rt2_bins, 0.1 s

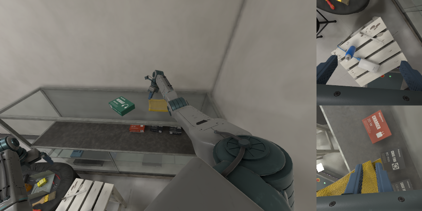R 764 -544 1066, 21 25 -95, 43 -89 -14, 22. L 724 239 991, 0 0 -100, 0 -100 0, 110. Camera 120 -59 1617, 58 -52 -62, -67 -75 0

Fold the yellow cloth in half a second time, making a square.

0 127 128 127 127 127 131 204 128 128 128 128 128 128 0
